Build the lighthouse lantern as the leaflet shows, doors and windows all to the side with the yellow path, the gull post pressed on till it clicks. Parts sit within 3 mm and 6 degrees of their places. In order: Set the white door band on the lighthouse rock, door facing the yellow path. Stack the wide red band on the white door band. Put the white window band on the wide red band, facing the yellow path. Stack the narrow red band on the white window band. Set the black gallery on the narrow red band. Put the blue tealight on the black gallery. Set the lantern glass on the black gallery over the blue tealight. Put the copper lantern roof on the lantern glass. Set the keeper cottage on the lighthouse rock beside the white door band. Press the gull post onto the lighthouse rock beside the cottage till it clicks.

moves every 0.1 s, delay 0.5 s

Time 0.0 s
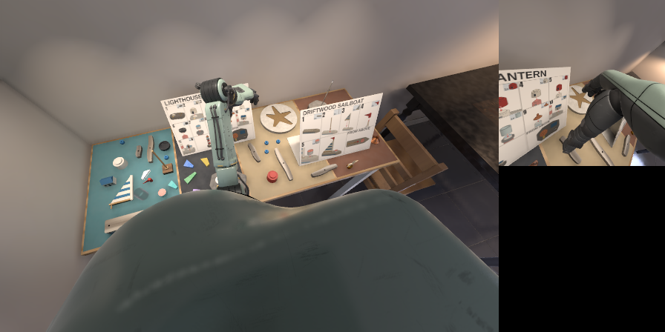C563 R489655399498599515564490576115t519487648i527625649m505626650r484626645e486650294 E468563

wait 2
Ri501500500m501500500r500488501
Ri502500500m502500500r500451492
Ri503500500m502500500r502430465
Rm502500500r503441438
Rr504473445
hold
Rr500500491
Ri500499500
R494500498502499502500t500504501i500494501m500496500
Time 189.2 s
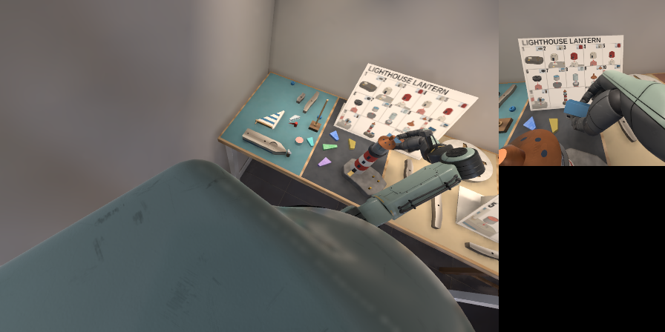C563 R645660351465582545579500561017t520530648i521579650m508554576r487552568e569641266 E553563

R500503496499500500500
R500501498
R500500499
hold
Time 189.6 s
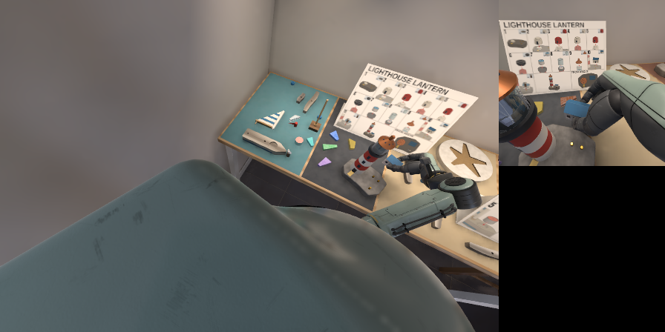C563 R648668337468583545582500558017t520530648i521579650m508554576r487552568e566645261 E553563

hold
R500500500
hold
hold
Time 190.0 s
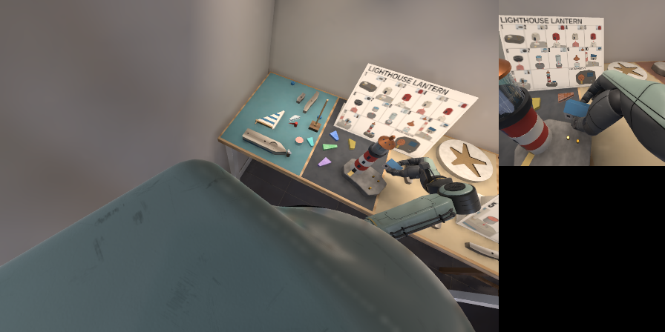C563 R648670334468584544582500558017t521530649i521579650m508554576r487552568e565646260 E553563

R492501495
R485502489
R482506487500499500500
R484512489
R489518493500499500500
R495520497
R498516499
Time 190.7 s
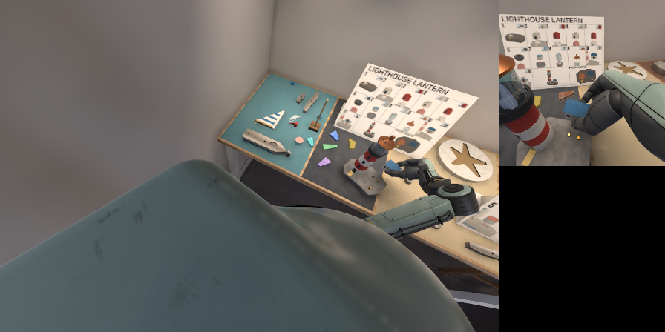C563 R645670333468584544582500558017t521530649i521580650m508554576r487552568e564647259 E553563

R500510499
R500507499
R500507500
R500508501
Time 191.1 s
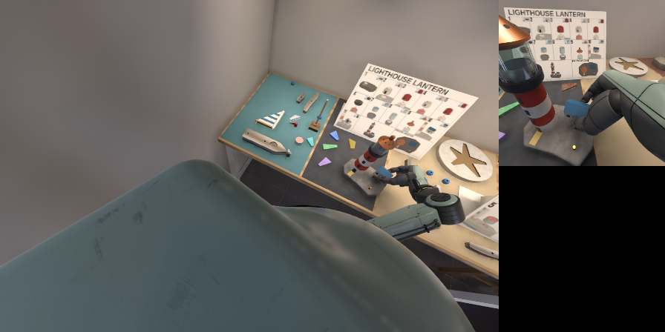C563 R640676329468584544581500559017t521530649i521580650m508554576r487552568e557651256 E553563

R500507500
hold
R500501500
hold
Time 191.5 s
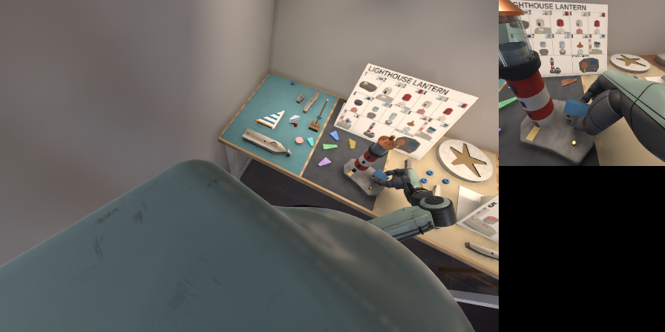C563 R639681328468584544581500559017t521530649i521580650m508554576r487552568e556652255 E553563

hold
Rt502514496i502486496
Rt500505499i500495499
Rt500499500i500501500
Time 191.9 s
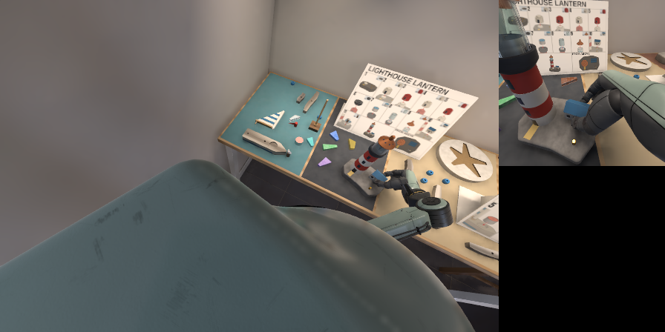C563 R640683328468584544581500559017t521530649i521579650m508554576r487552568e556652255 E553563

hold
Ri500501500
Rt500499500
Rt500497500i500503500
Rt499494500i499507500m500499504r500499503
Rt499496500m500500507r500499506
Rt499499500i499503500m500500507r500499506
Rm499500507r500499506
Rm499499506r500498505
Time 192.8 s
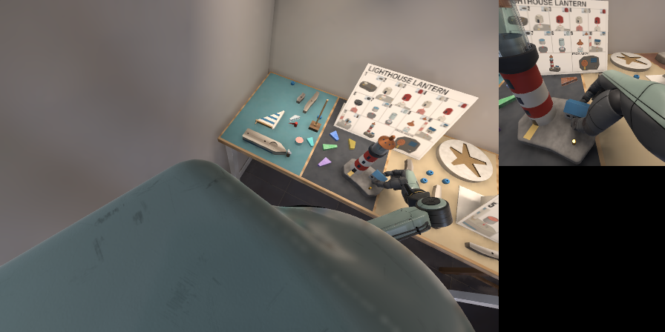C563 R639683328468584544581500559021t521528649i520582650m508554576r487552568e555652255 E553563

Rm500500503r500498505
Rm500500503
hold
R500498499t500499500i500501500m500500502
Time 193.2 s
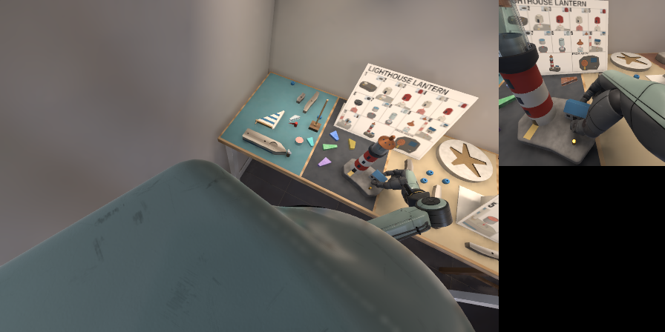C563 R639684328468584544581500559028t520524649i519588650m508553582r487551573e555652255 E553563

R503491495t500498500i500502500
R507483490t500499500i500500499
R511473486t500497500i500502500
R514467484t500503500i500497500
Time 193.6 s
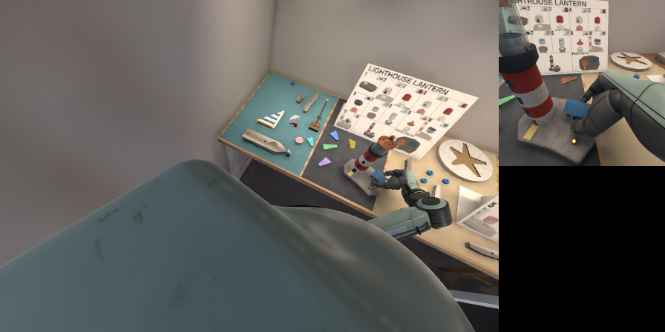C563 R639683328468584544581500559027t520524649i519588650m508553587r487548579e555652255 E553563

R513467489500499500500t500506500i500495500
R510470497501497501500t500506500
R507467513501493502500
R506462527502490502500t500508498i501491498m500500498r500500498
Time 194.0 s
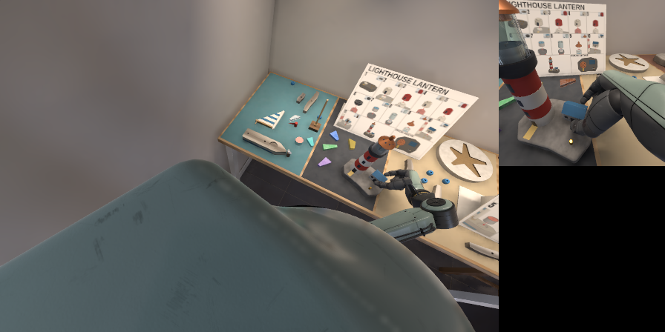C563 R641680326468584544581500559029t519523649i519589650m508553589r487548580e557652254 E553563

R505459537502488502500t500501500i500498500m500500501r499500500
R503459542502487502500t501506499i501494499m500500499r500500499
R499459545502487502500t500496501i500503501m500500501r500500501
R494461545502487502500
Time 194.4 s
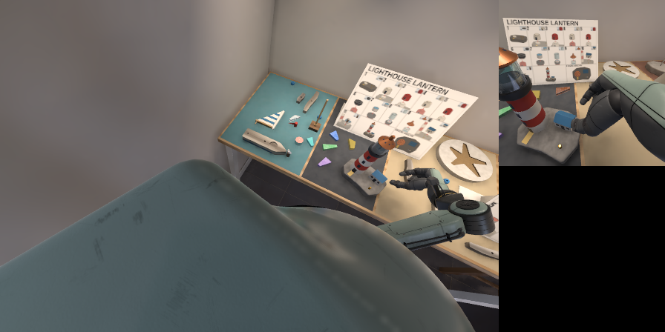C563 R646665322467584544580500560022t520528649i520586650m508553589r487548580e564647254 E553563

R487464545502486501500
R480469544501486500500
R469477539500487499500i499501500
R458487532499489499500
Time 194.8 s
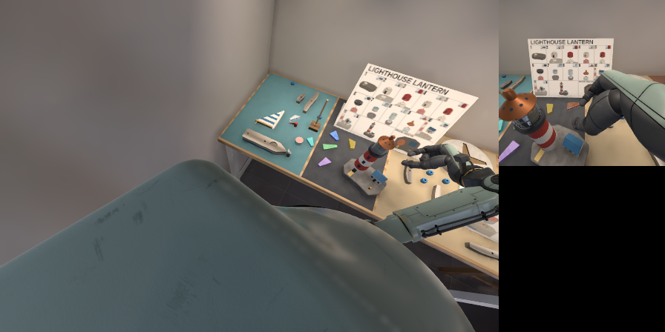C563 R648648337457581539568500573016t520532648i520581649m508552589r486548579e579635263 E553563

R450495525499490498500
R445502520500490498500
R443508516500490498500
R443513513500491499500
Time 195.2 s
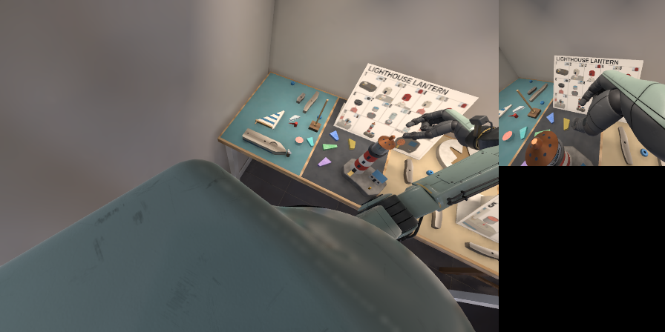C563 R642632356448580530550500586020t520529649i520583650m508552589r487548579e587619276 E553563

R444517511500491501500
R445521509500490502500
R446523509500490503500
R447526509501490504500
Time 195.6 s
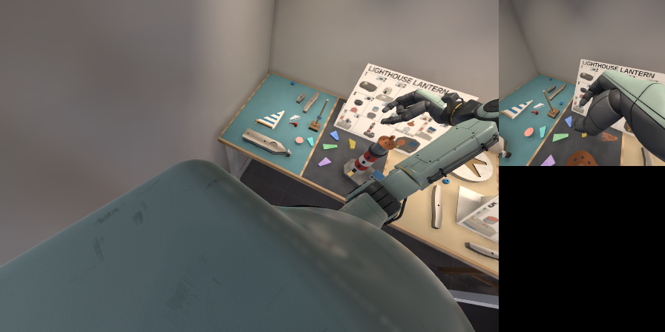C563 R620629368446582520535500594021t519528649i520584650m508552589r487548579e580623284 E553563

R449528509501489506500
R450530509500489507500
R451532509500489507500
R452533509501489507500
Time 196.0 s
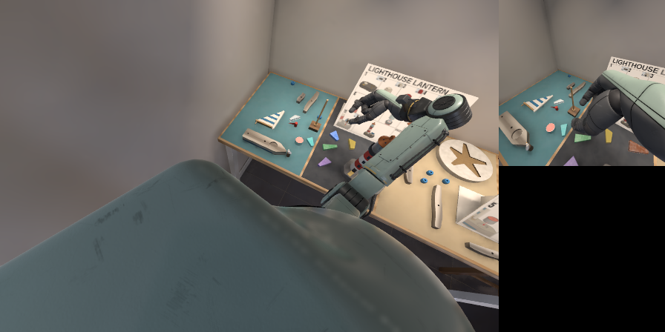C563 R595636372444582512521500598021t520528649i520584650m508552589r487548579e567633286 E553563

R457530508500490507500
R465525506500491507500
R476518505500494505500
R485512503500497503500
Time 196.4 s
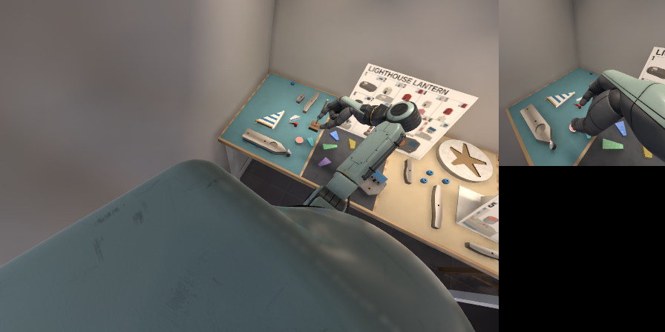C563 R569650376436577502503501600021t520528649i520584650m508552589r487548579e553642286 E553563

R492506501500498502500
R496503500
hold
hold
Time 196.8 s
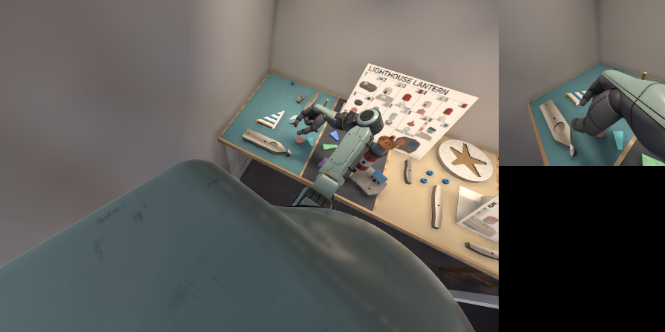C563 R552661379430571492489500599021t520528649i520584650m508552589r487548579e548644287 E553563

R500500500
hold
hold
hold
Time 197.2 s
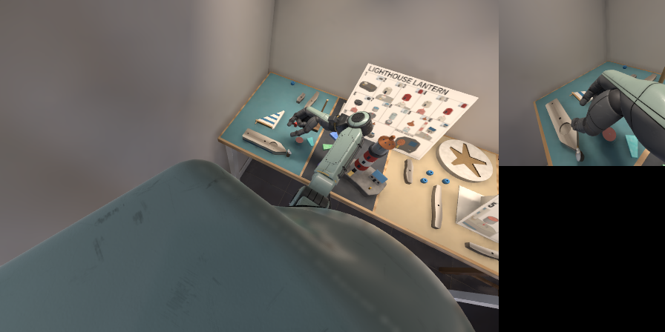C563 R547665380428568489485500599021t520528649i520584650m508552589r487548579e547644288 E553563

R501505492
R502512482500501500500t500501500i500499500
R504519472500502500500
R504525467500502500500
R502531474t500501500
R500533485t500502500i500499500
R499532494499500500500t500504499i500497499
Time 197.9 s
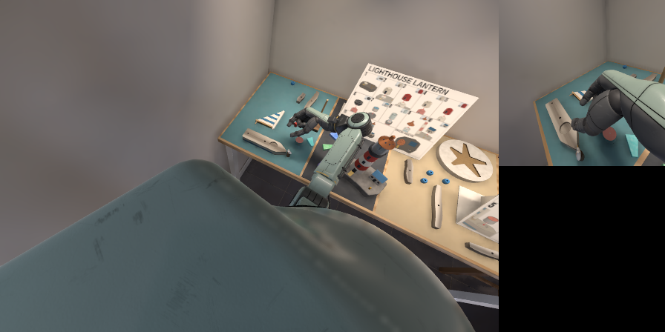C563 R548667377428568490486500599021t519528649i520584650m508552589r487548579e545647284 E553563

R499529499t500501500i500499500
R499523499t500504500i501496500
R499516499
R500508500t500504500i500496500
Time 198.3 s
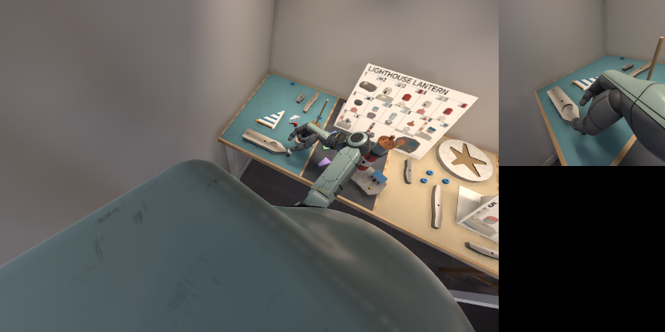C563 R549677367428568492488500599019t520529649i520583650m508552589r487548579e542652277 E553563

Rt500504500i500496500
Rt500504500i500496500
Rt499504500i500496500
Rt499504500i500496500
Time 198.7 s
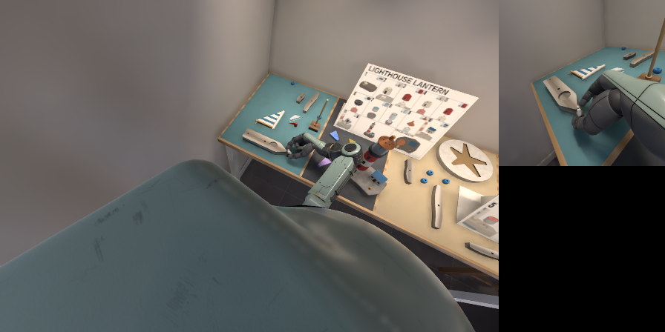C563 R548689364427568491488500599016t520532649i520581650m508552589r487548579e541653274 E553563

Rt500504500i501496500
Rt500501500i500499500
Rt501506498i501494498m500500499r500500499
R500499499t501511496i501490496m500500496r500500496
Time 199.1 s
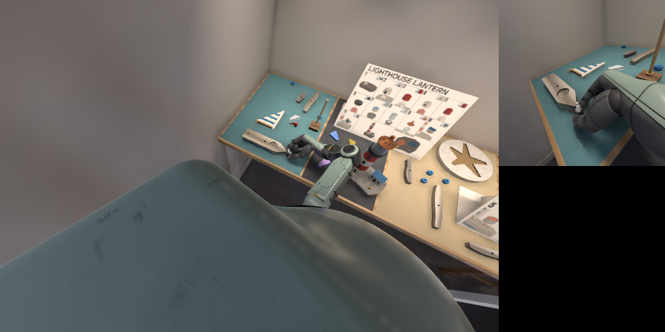C563 R548691365428568491488500599008t520537649i521576650m508552589r487548579e541653275 E553563

R502491498500503500500t501512496i502488496
R506483496500508499500m500500496r500500496
R511482493500514498500t501512497m500500496r500500497
R515484490500519497500m500500496r500500497
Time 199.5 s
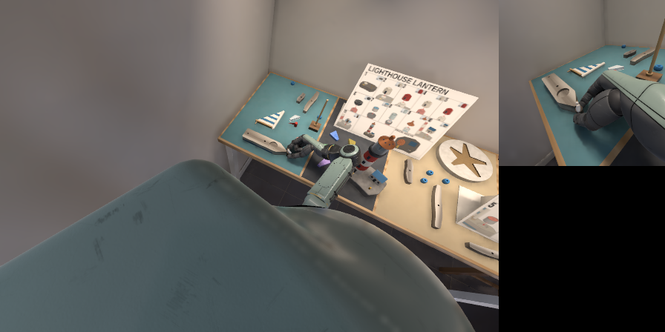C563 R548691365428568491488500599004t519540649i521574650m508552589r487548579e541653275 E553563

R518487488500522497500m500500496r500501497
R519489487499523497500
R519492488499524497500m500500496r500501497
R520493488499525496500
